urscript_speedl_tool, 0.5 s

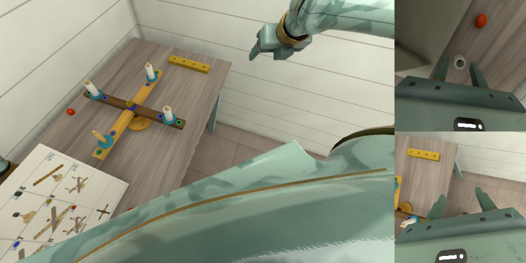R 204 321 427, -3 86 50, 100 1 5, 68. L -536 571 66, -1 96 -26, -100 0 3, 47. Base. Camera 638, 0 89 47, 100 0 0

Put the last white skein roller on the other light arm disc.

speedl(in_tool([0.000, 0.000, 0.000, 0.00, 0.00, 0.00]), a=5) # right
rq_move(96) # right
speedl(in_tool([-0.012, 0.000, 0.045, 0.00, 0.00, 0.00]), a=5) # left
rq_move(147) # left
set_base([0.000, 0.000, 0.000])
